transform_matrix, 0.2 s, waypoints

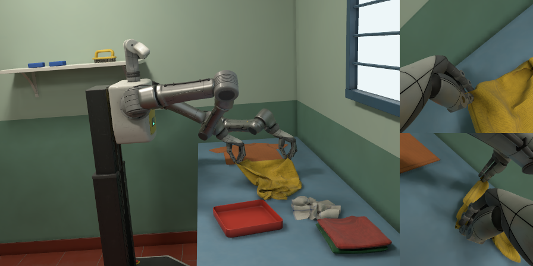R 524 1 901, 0 0 -100, 100 9 0, 0, tips 18 47 132, 26 61 136, 7 59 134, -12 55 131. L 787 11 897, 0 0 -100, -100 7 0, 0, tips 18 -44 133, 25 -60 135, 6 -60 135, -11 -55 131. Base. Camera 362 -1894 1482, 0 98 -22, 100 -1 -7
right matrix: -0.093 0.996 -0.004 0.524 0.996 0.093 0.001 0.001 0.002 -0.004 -1.000 0.901; gripper: 0.000; thumb: 0.018 0.047 0.132; index: 0.026 0.061 0.136; middle: 0.007 0.059 0.134; ring: -0.012 0.055 0.131
left matrix: -0.072 -0.997 0.000 0.787 -0.997 0.072 0.000 0.011 0.000 0.000 -1.000 0.897; gripper: 0.000; thumb: 0.018 -0.044 0.133; index: 0.025 -0.060 0.135; middle: 0.006 -0.060 0.135; ring: -0.011 -0.055 0.131
base: 0.000 0.000 0.000

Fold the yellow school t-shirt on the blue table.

right matrix: -0.093 0.996 -0.006 0.523 0.996 0.093 0.000 0.001 0.001 -0.006 -1.000 0.903; thumb: 0.018 0.057 0.128; index: 0.023 0.050 0.132; middle: 0.007 0.058 0.134
left matrix: -0.077 -0.997 -0.001 0.787 -0.997 0.077 0.000 0.009 0.000 0.001 -1.000 0.899; thumb: 0.019 -0.057 0.128; index: 0.023 -0.050 0.131; middle: 0.006 -0.056 0.133
